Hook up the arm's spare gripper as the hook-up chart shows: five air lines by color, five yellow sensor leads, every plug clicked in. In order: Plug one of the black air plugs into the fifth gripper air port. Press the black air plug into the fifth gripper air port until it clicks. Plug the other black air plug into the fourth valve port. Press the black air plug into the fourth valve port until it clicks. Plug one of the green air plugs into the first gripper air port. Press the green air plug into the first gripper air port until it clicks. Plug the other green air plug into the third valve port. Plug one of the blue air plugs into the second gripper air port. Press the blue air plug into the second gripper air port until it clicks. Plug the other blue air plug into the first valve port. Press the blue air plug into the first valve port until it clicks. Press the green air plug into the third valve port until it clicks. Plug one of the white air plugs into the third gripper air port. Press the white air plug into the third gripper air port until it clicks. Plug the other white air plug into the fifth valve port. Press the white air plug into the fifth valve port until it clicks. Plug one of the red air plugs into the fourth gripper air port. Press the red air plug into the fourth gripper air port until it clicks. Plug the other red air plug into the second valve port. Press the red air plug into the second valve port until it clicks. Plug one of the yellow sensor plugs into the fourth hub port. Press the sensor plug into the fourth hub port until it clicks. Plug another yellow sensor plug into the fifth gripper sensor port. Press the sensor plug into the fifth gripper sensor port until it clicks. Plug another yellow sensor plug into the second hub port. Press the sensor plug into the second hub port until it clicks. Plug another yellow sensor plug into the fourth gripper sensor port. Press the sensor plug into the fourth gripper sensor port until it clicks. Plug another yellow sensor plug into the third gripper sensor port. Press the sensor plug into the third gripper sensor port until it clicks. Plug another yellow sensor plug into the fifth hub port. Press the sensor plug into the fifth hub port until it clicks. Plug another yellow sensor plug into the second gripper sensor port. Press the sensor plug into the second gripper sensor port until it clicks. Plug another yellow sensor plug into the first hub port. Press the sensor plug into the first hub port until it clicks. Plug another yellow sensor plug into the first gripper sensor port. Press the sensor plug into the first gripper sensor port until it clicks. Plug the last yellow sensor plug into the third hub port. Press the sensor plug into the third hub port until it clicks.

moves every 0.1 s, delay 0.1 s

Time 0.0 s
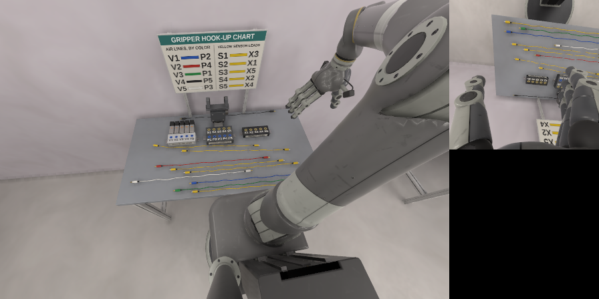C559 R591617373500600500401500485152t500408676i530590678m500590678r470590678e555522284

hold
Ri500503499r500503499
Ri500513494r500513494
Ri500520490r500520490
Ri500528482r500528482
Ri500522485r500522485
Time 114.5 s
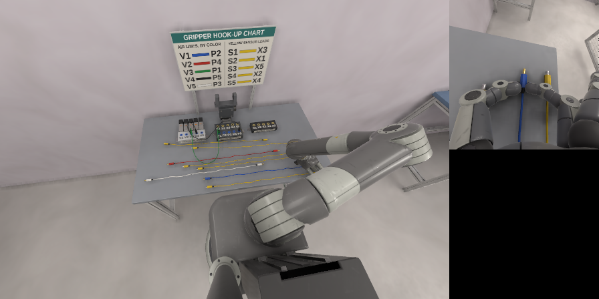C559 R638725360569572504520486403006t500483658i530625657m500512661r470625657e620592311

Rt500504498i500493505m500492496r500496503
Rt500505498i500495504r500494505
Ri500495504m500491496
R500499500t500506498m500490495r500494505
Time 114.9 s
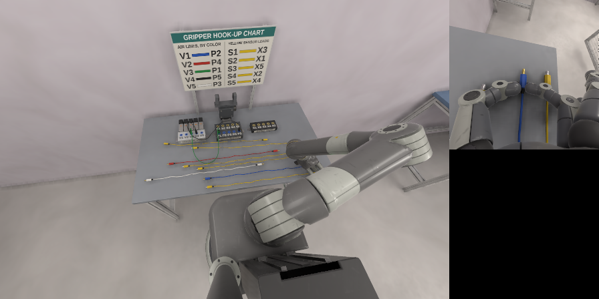C559 R638725360569572504520486403006t500482657i530618662m500512660r470620661e620592311

R499495500i500496503r500496503
R497489501500500501500t500507497i500496503m500489494r500496503
R494483502500500502500t500508496i500495504m500488493r500496503e498485494
R488477505500501505500i500492505m500487493r500493504e497478491
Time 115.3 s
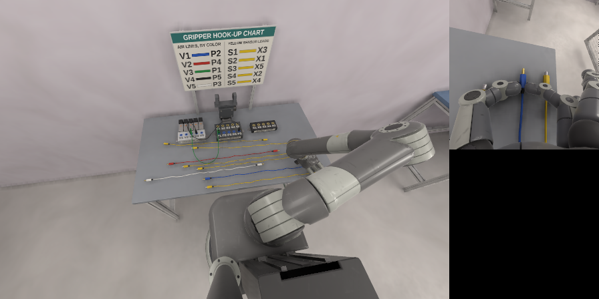C559 R637722360568573504520486403005t500482658i530613666m500511660r470614666e619590310

R481472508500502509500t500509495i500492505r500493505e494472490
R474468511500503512500i500493504m500486492r500493504e492468489
R468466513500504514500i500493504m500485491r500493504e490468489
R465466514500504515500t500510495r500497502e490471488
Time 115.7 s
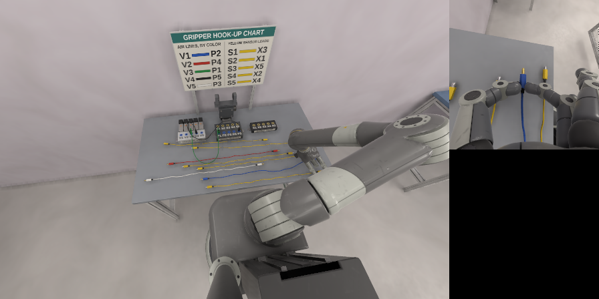C559 R629711363559581503519489402005t500482658i530605671m500511661r470607671e617578306

R464467515500503516500t500510494i500497501m500484490r500497501e491476488
R463472516500503516500t500511494i500501500m500483490r500499500e493482491
R461478517500504516500i500503498m500482489r500501499e496491496
R457485518499504516500t500512493e499499501
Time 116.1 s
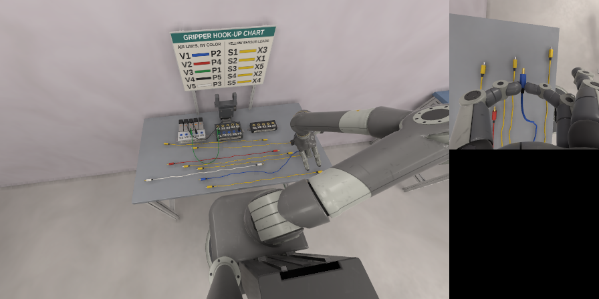C559 R612697369540592500516493402005t500483658i530601673m500511661r470601673e613567301

R455491519500503516500m500481488e501505506
R453496520500503515500t500513492m500480487e502509510
R453498520500503515500e502513512
R453499520500503515500i500499501m500479486r500499500e503515512
